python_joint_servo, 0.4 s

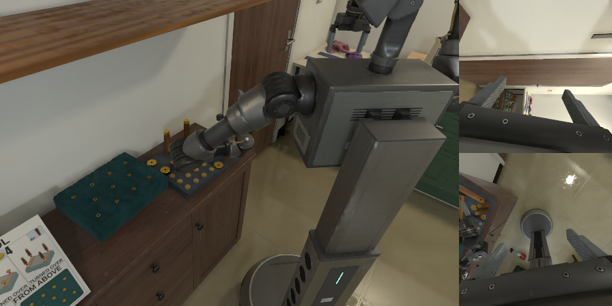R joints 159 8 -123 114 -40 55 -160, 381 -70 581, 0 0 -100, 0 -100 0, 110. L joints 12 48 -66 128 64 -30 90, 509 294 280, 100 -3 -7, 6 -26 96, 104. Torso joints 880. Base. Camera -652 525 970, 76 -14 -64, -14 -99 6
right.servo_j([2.777, 0.144, -2.144, 1.984, -0.696, 0.952, -2.784])
right.gripper.move(0.110)
left.servo_j([0.215, 0.846, -1.150, 2.243, 1.124, -0.529, 1.571])
left.gripper.move(0.104)
torso.move(0.880)
base.move(0.000, 0.000, 0.000)

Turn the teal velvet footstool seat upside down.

right.servo_j([2.779, 0.145, -2.142, 1.987, -0.695, 0.952, -2.781])
left.servo_j([0.056, 0.780, -1.078, 2.257, 1.265, -0.393, 1.347])
